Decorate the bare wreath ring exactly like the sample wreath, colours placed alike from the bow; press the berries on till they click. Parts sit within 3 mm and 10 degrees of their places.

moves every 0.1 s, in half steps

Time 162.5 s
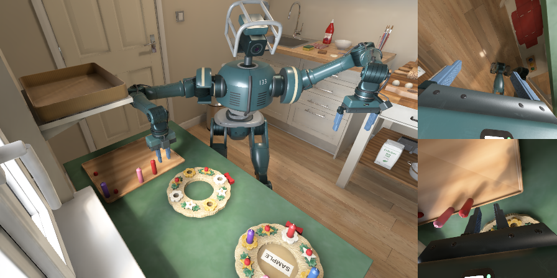C536 R450661437500600500579500562029e414617500 L634623433500600500400500498110e665571502

R444490535500464500500
R437500526500464500500
R435510516502464500500
R435518504502464500500
R434522493500464500500
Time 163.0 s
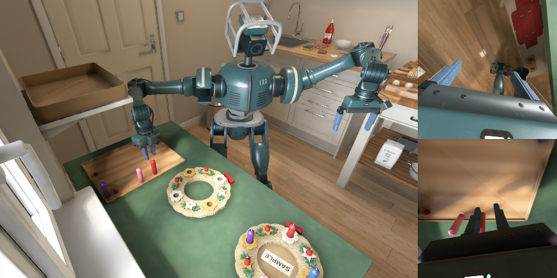C536 R433663442500600500554499584029e411614513 L634623433500600500400500498110e665571502

R435522487500464500500
R434516479500464502500
R433508475500464502500
R433504475500464500500
R433502475500464500500
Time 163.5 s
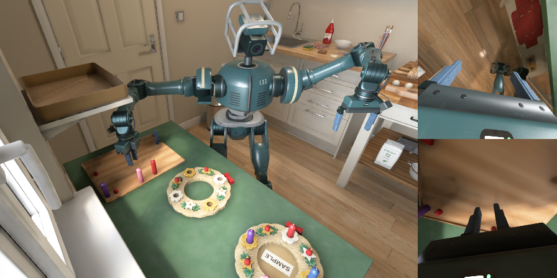C536 R416666436501600500523499597029e411615512 L634623433500600500400500498110e665571502

R433502473500464502500
R431504475500464502500
R431504479500464500500
R430502481500464500500
R426502482500462502500
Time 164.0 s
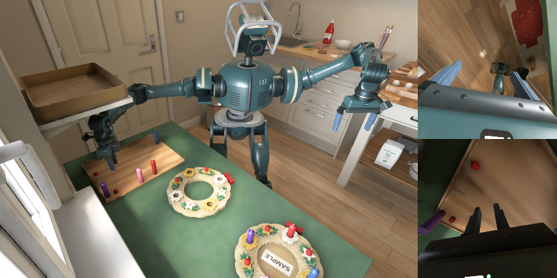C536 R397667430501600500490500599029e413617504 L634623433500600500400500498110e665571502

R423504486500464502500
R423506490500472502500e510500463
R426508494500480500500
R444508497500488502500
R467512501
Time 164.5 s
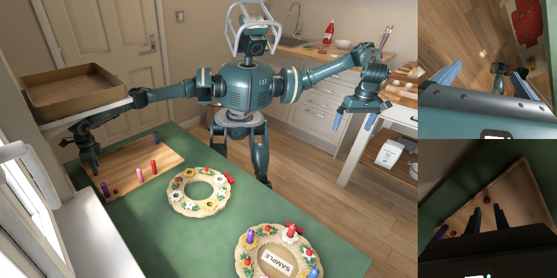C536 R379669428500600500470500595029e416618494 L634623433500600500400500498110e665571502

R486508500500498502500
hold
hold
hold
hold
R500508500
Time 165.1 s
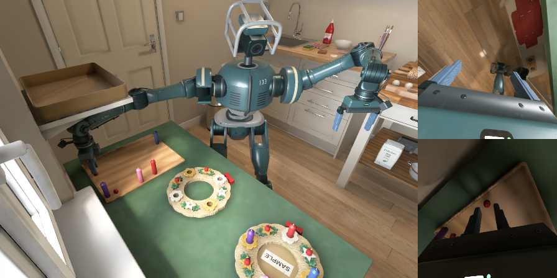C536 R378670428500600500470500595029e416618493 L634623433500600500400500498110e665571502

R500516498
R500522498
R500524500
R500520500
R500512500
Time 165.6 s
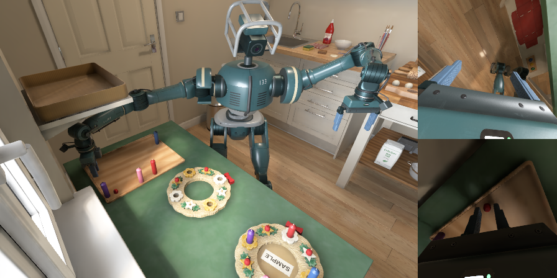C536 R378675427500600500470500595029e416620492 L634623433500600500400500498110e665571502

R500506500
R500502500
hold
hold
R500500500500500500472
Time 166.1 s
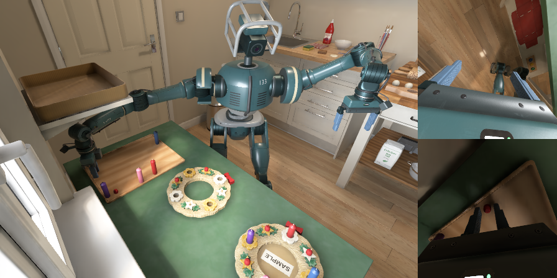C536 R378676427500600500470500595027e416620492 L634623433500600500400500498110e665571502

hold
hold
hold
hold
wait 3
R502488498
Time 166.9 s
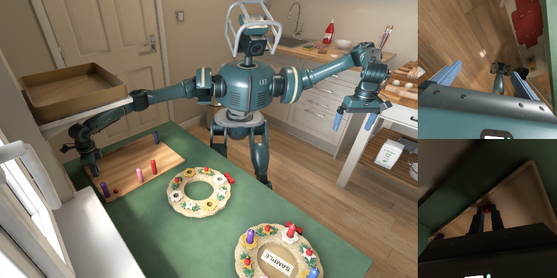C536 R378676427500600500470500595016e416620492 L634623433500600500400500498110e665571502

R509476495
R532474487
R557480475
R581486464
R596488459
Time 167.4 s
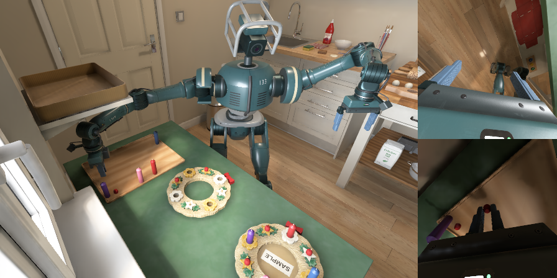C536 R392670421499600500470500595016e416619493 L634623433500600500400500498110e665571502

R600488457
R600490457
R600492455498500498500
R600492457
R600490457
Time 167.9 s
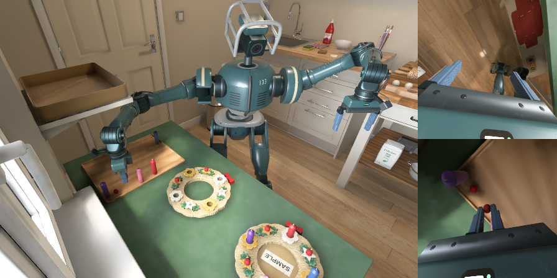C536 R419667410500600500470500595016e419620486 L634623433500600500400500498110e664571502

R602490456e526500452
R600492457e528496452
R600492457
R600492457
R600492457
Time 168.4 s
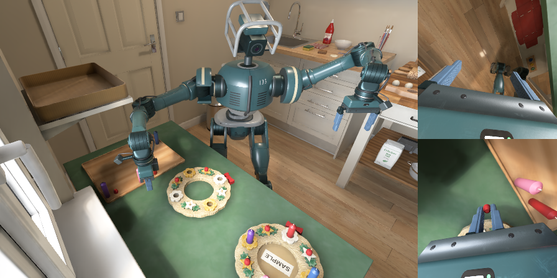C536 R446665399500600500470500595016e428620473 L634623433500600500400500498110e665571502

R598494457
R598494457
R600496457
R600496457
R589500462
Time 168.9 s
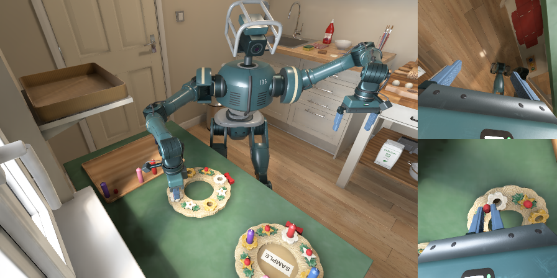C536 R473663387500600500470500595016e443620458 L634623433500600500400500498110e665571502

R578504466
R552508476
R531510487
R513506496
hold
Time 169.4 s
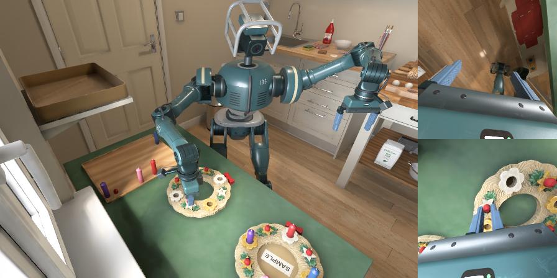C536 R483665383500600500470500595016e454620451 L634623433500600500400500498110e665571502

R500500500
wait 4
R500504500
R502506500
R502508500
R502508500
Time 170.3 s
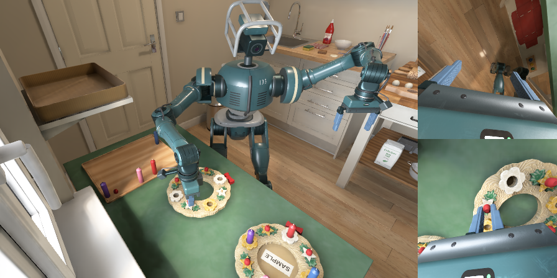C536 R484666383500600500470500595016e454621452 L634623433500600500400500498110e665571502

R500508500
R500506500
hold
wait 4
R498500502
R498496502
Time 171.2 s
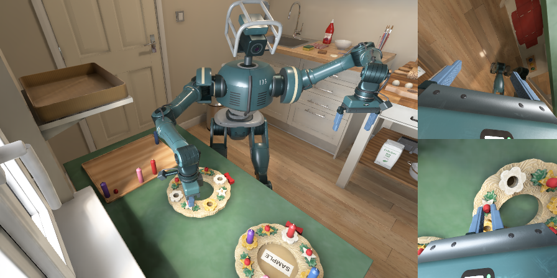C536 R484667383500600500470500595016e453621452 L634623433500600500400500498110e665571502

R500498502
R500502500
R500506500
R500506500
hold
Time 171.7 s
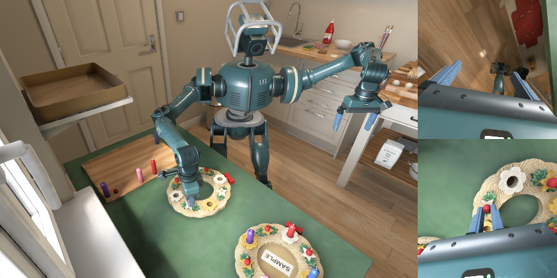C536 R484667383500600500470500595016e453621452 L634623433500600500400500498110e665571502

hold
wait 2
R498504500
R498510500
R498512500
R498514500
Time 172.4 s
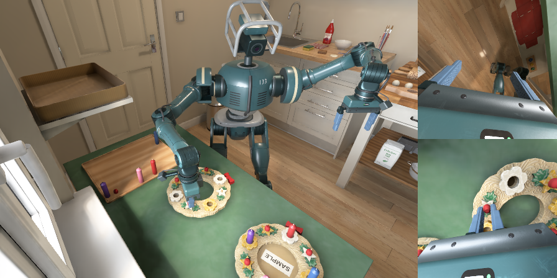C536 R484668383500600500470500595016e453622452 L634623433500600500400500498110e665571502

R498514500
hold
R498510500
R498506500
R498504500
hold
hold
R500500500
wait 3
R500500500500500500510
hold
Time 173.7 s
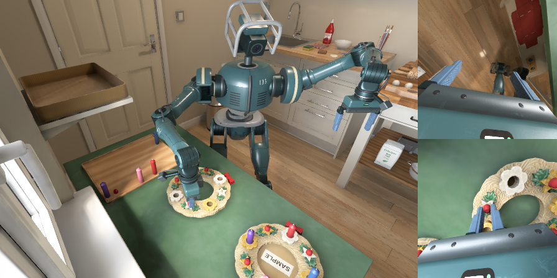C536 R484668383500600500470500595016e453622452 L634623433500600500400500498110e665571502

hold
hold
hold
hold
R498486500
R494472501
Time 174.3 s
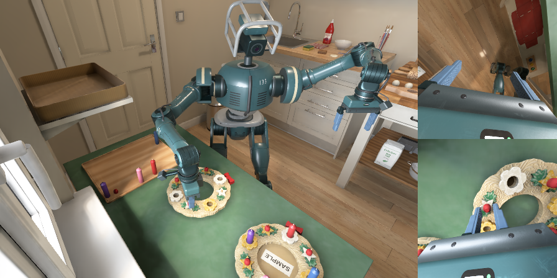C536 R483666383500600500470500595026e453621452 L634623433500600500400500498110e665571502

R475464506
R451468512500498502500
R422480522499494504500
R400496526497490508500
R390506529496488510500
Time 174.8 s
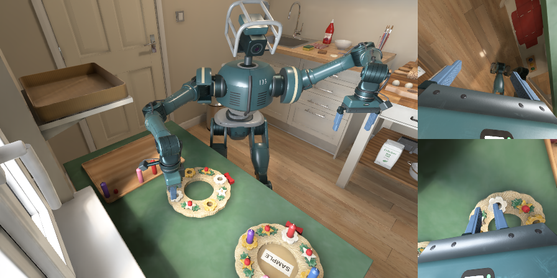C536 R465661388496600498465500594026e443619458 L634623433500600500400500498110e665571502

R390508529496488510500
R390508529496488510500
R390510529496488510500
R390510527496488510500
R390508529496488510500
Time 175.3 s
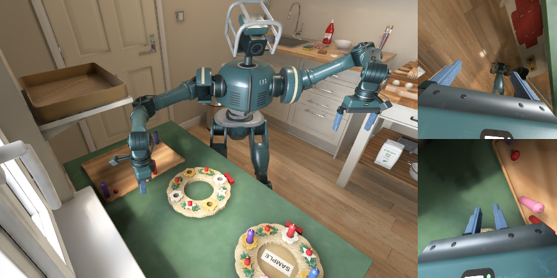C536 R435664396488599493454500589026e428619472 L634623433500600500400500498110e665571502

R392508527496488510500
R392510527496488510500
R401514524497490508500
R415518523497492506500
R443520515497496504500
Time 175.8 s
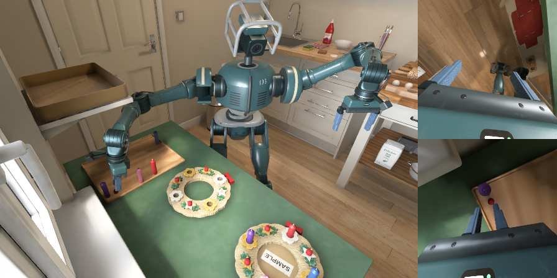C536 R409667402482598489446500584026e421619483 L634623433500600500400500498110e665571502

R470518507
R487512504
hold
hold
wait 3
R502506498
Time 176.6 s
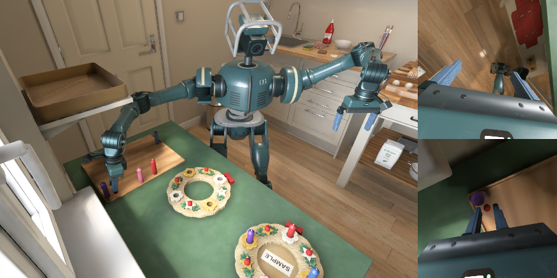C536 R407670403482598488446500584026e420620485 L634623433500600500400500498110e665571502

R504516499
R502524500
R502524500
R500520500
R500514500
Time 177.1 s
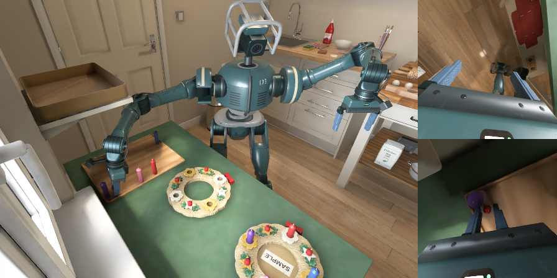C536 R407675403482598488446500584026e420621485 L634623433500600500400500498110e665571502

hold
hold
R500502500500500500474
hold
hold
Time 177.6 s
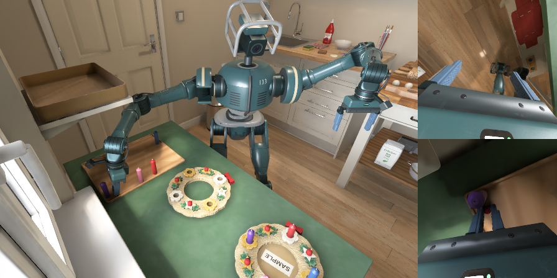C536 R407675403482598488446500584016e420621485 L634623433500600500400500498110e665571502

hold
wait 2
R502488500
R508474499
R537464496
R570466495
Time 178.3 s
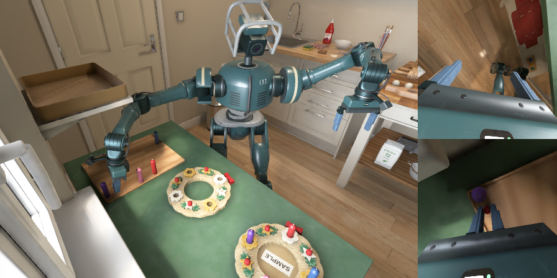C536 R411671403482598488446500584016e420620484 L634623433500600500400500498110e665571502

R594474495
R606480495
R610486494
R612490494
R612492494
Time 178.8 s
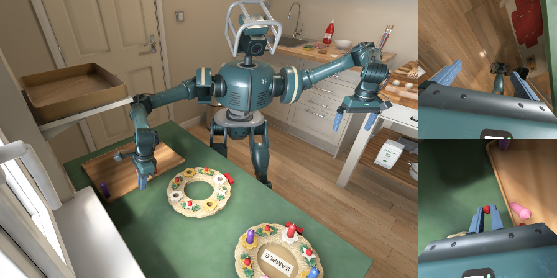C536 R438666401481597488446500584016e423620478 L634623433500600500400500498110e665571502

R610492496
R610492496
R612492494e540498452
R610494494e544494450
R612494494500500498500
